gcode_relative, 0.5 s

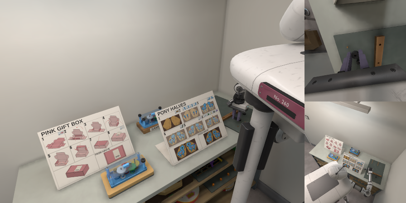R 661 -89 61, 0 0 -100, 80 60 0, 21. Base. Camera -270 436 730, 89 2 -46, -3 -100 -9

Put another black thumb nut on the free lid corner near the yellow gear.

G91 G1 X-77.4 Y73.2 Z43.2 A0.2 B0.1 C18.4 S0.0
